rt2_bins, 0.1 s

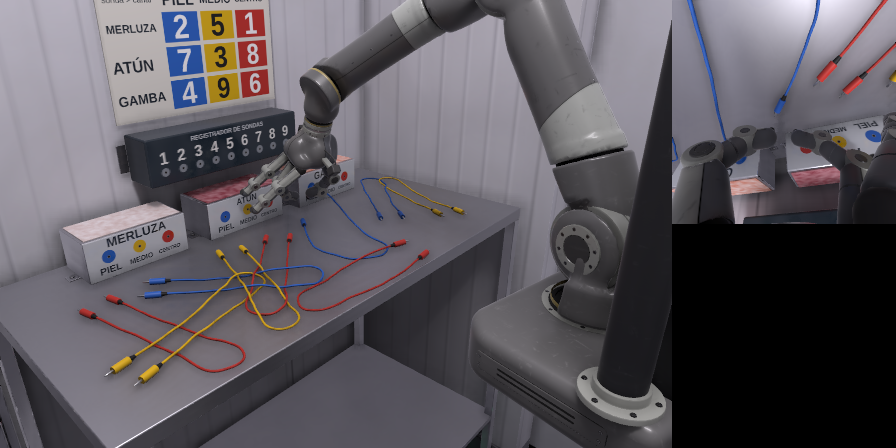R 705 104 71, 36 3 -93, 9 99 7, 17, tips 0 -21 158, 30 124 157, 0 19 160, -30 125 157. Base. Camera -266 682 475, 76 -52 -39, -58 -82 -2

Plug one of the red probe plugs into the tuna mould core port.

0 128 128 125 128 128 128 227 128 128 128 128 128 128 128 128 128 128 128 128 128 128 128
